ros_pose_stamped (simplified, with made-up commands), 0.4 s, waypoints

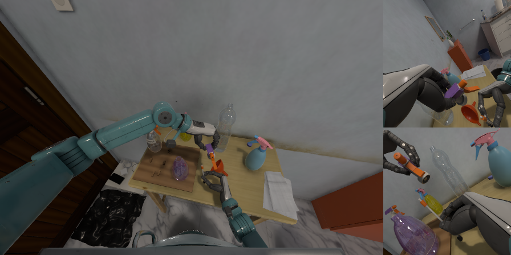R 366 -61 95, 50 85 -18, 86 -51 1, 0, tips 15 38 124, 23 54 125, 7 53 125. L 411 -70 261, -8 -28 -96, -19 95 -26, 17, tips 13 -28 124, 21 -60 125, 3 -61 126. Base. Head 0 46. Camera 117 0 673, 70 0 -72, 0 -100 0
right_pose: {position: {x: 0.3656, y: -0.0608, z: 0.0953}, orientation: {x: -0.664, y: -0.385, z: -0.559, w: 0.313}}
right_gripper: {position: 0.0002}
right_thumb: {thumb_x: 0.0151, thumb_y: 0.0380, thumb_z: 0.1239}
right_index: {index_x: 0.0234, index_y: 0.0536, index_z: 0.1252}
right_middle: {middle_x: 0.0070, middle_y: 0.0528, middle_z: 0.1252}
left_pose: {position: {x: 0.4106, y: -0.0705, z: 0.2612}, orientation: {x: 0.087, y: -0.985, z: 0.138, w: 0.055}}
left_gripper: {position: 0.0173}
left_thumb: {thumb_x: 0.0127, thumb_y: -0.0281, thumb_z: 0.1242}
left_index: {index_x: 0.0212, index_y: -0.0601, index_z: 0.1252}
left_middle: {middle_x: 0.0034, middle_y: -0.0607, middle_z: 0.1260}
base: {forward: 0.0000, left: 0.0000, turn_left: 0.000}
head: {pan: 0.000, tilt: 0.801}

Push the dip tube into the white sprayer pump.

right_pose: {position: {x: 0.3605, y: -0.0572, z: 0.0761}, orientation: {x: -0.618, y: -0.348, z: -0.614, w: 0.345}}
right_gripper: {position: 0.0003}
right_thumb: {thumb_x: 0.0154, thumb_y: 0.0468, thumb_z: 0.1210}
right_index: {index_x: 0.0229, index_y: 0.0503, index_z: 0.1235}
right_middle: {middle_x: 0.0063, middle_y: 0.0482, middle_z: 0.1228}
left_pose: {position: {x: 0.3794, y: -0.0592, z: 0.2603}, orientation: {x: -0.135, y: -0.988, z: 0.075, w: -0.030}}
left_gripper: {position: 0.0023}
left_thumb: {thumb_x: 0.0144, thumb_y: -0.0483, thumb_z: 0.1182}
left_index: {index_x: 0.0205, index_y: -0.0476, index_z: 0.1207}
left_middle: {middle_x: 0.0036, middle_y: -0.0527, middle_z: 0.1228}
base: {forward: -0.0001, left: -0.0001, turn_left: 0.000}
